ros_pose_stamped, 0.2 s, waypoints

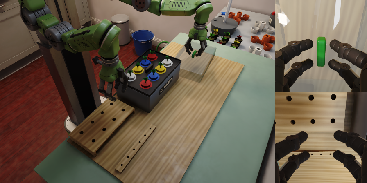R 514 -237 199, 0 0 -100, 1 100 0, 40, tips 18 -28 147, 18 28 146, -18 28 146, -18 -28 146. L 610 336 95, 0 0 -100, 100 9 0, 25, tips 19 20 146, 18 -20 146, -18 -21 146, -18 21 146. Base. Camera 934 -642 774, -43 56 -71, 82 58 -3
right_pose: {position: {x: 0.5144, y: -0.2372, z: 0.1994}, orientation: {x: -0.003, y: -1.000, z: 0.001, w: 0.001}}
right_gripper: {position: 0.0395}
right_thumb: {thumb_x: 0.0182, thumb_y: -0.0279, thumb_z: 0.1466}
right_index: {index_x: 0.0184, index_y: 0.0276, index_z: 0.1463}
right_middle: {middle_x: -0.0184, middle_y: 0.0279, middle_z: 0.1463}
right_ring: {ring_x: -0.0184, ring_y: -0.0279, ring_z: 0.1464}
left_pose: {position: {x: 0.6103, y: 0.3365, z: 0.0954}, orientation: {x: -0.674, y: -0.738, z: 0.000, w: 0.001}}
left_gripper: {position: 0.0248}
left_thumb: {thumb_x: 0.0186, thumb_y: 0.0203, thumb_z: 0.1461}
left_index: {index_x: 0.0184, index_y: -0.0204, index_z: 0.1463}
left_middle: {middle_x: -0.0184, middle_y: -0.0207, middle_z: 0.1463}
left_ring: {ring_x: -0.0184, ring_y: 0.0209, ring_z: 0.1463}
base: {forward: 0.0000, left: 0.0000, turn_left: 0.000}

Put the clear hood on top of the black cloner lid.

right_pose: {position: {x: 0.5144, y: -0.2370, z: 0.1995}, orientation: {x: -0.003, y: -1.000, z: 0.001, w: 0.001}}
right_gripper: {position: 0.0399}
right_index: {index_x: 0.0184, index_y: 0.0277, index_z: 0.1462}
right_middle: {middle_x: -0.0184, middle_y: 0.0280, middle_z: 0.1462}
right_ring: {ring_x: -0.0184, ring_y: -0.0283, ring_z: 0.1463}
left_pose: {position: {x: 0.6108, y: 0.3370, z: 0.0873}, orientation: {x: -0.674, y: -0.738, z: -0.001, w: 0.000}}
left_thumb: {thumb_x: 0.0186, thumb_y: 0.0204, thumb_z: 0.1461}
left_index: {index_x: 0.0184, index_y: -0.0205, index_z: 0.1462}
left_middle: {middle_x: -0.0184, middle_y: -0.0208, middle_z: 0.1463}
left_ring: {ring_x: -0.0184, ring_y: 0.0210, ring_z: 0.1463}
base: {forward: 0.0000, left: -0.0001, turn_left: 0.000}
